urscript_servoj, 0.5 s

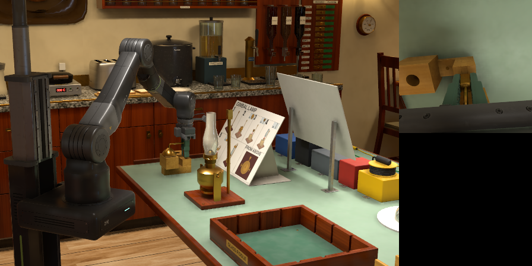R joints -90 59 60 0 61 44, 127 638 880, 0 0 -100, 71 -70 0, 15. Torso joints 481. Base. Camera 1082 -1540 1514, -37 90 -22, 92 38 1
servoj([-1.5669, 1.0367, 1.0416, 0.0008, 1.0608, 0.7754])
rq_move(219)
set_torso([0.481])
set_base([0.000, 0.000, 0.0000])

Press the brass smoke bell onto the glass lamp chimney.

servoj([-1.5433, 0.8978, 1.0350, 0.0016, 1.2057, 0.7517])
rq_move(254)
